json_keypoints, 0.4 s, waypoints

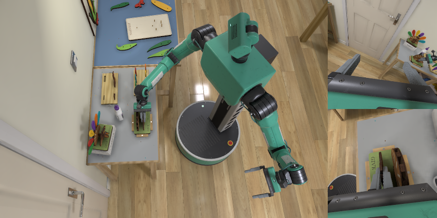R 540 -156 62, 31 56 -77, 87 -49 0, 6. L 316 521 403, 82 -35 -45, -29 -94 19, 110. Base. Camera 776 442 1734, -22 -33 -92, -85 53 1
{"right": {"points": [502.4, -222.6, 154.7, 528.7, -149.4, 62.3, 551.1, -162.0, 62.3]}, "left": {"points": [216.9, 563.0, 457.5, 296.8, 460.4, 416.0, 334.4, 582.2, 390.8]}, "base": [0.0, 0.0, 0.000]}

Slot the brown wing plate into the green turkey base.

{"right": {"points": [504.6, -218.7, 139.2, 532.2, -148.3, 45.5, 549.6, -158.2, 45.3]}, "left": {"points": [218.9, 562.8, 457.5, 298.7, 460.2, 415.8, 336.3, 582.1, 390.6]}}
